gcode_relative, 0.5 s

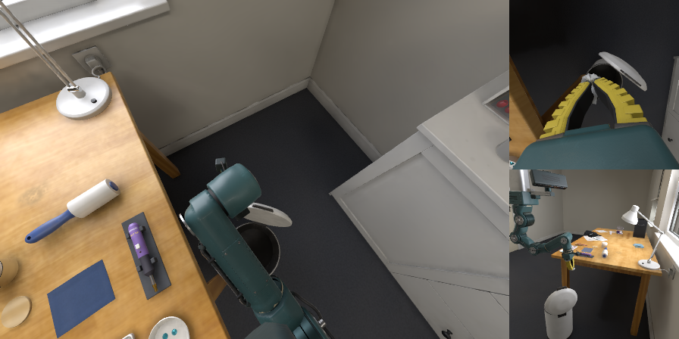R 368 -43 731, 15 8 -99, -2 -100 -9, 0. Base. Camera 244 -34 1278, 29 -22 -93, -61 -79 0

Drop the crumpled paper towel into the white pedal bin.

G91 G1 X-71.4 Y10.7 Z-84.5 A2.1 B3.2 C-0.5 S0.0
